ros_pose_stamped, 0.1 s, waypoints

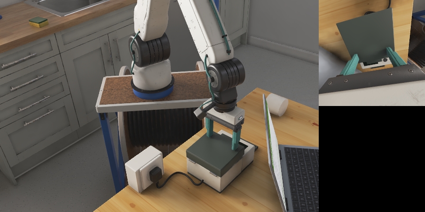R 658 193 121, 0 0 -100, -71 -71 0, 82. Camera 1441 56 801, -82 -5 -57, 0 100 -7
pose: {position: {x: 0.6577, y: 0.1929, z: 0.1208}, orientation: {x: 0.924, y: -0.382, z: 0.001, w: 0.002}}
gripper: {position: 0.0818}

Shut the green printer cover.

pose: {position: {x: 0.6556, y: 0.1951, z: 0.1087}, orientation: {x: 0.924, y: -0.382, z: -0.002, w: -0.001}}
